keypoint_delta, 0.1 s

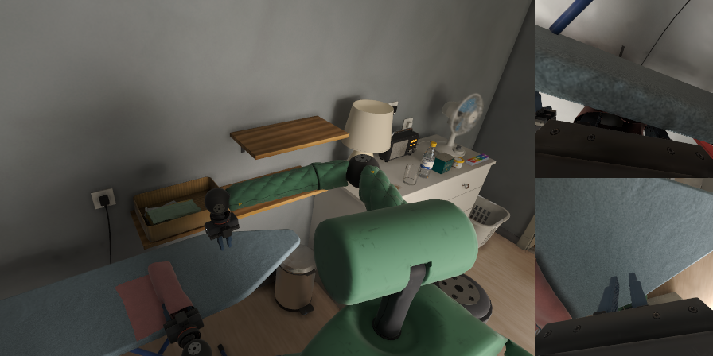R -117 885 939, 9 99 5, 86 -11 50, 19. L -269 972 748, -51 0 86, -86 13 -50, 56. Base. Camera 975, 2 53 85, 100 -4 0

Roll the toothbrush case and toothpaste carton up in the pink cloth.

R500500500500500500500500500 L498495498505507504494490497 B500500500
